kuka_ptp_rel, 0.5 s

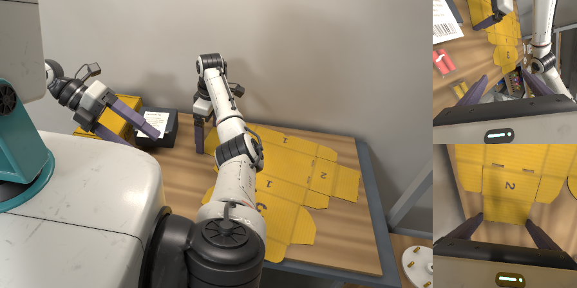R joints 64 2 -38 45 35 -101 127, 611 -130 827, 0 0 -100, -97 22 0, 123. L joints 57 43 -55 115 104 -64 50, 384 -13 991, -10 -81 -57, -11 -56 82, 100. Torso joints 342. Base. Camera -100 -248 1517, 70 9 -71, 17 -99 4

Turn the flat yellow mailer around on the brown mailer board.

R: PTP_REL {A1 -3.61, A2 4.39, A3 -0.89, A4 13.98, A5 4.03, A6 -5.67, A7 -0.40}
R: GRIP(120.0)
L: PTP_REL {A1 0.19, A2 0.03, A3 0.10, A4 0.16, A5 0.08, A6 -0.09, A7 0.26}
SET_torso({t1 -1.7})
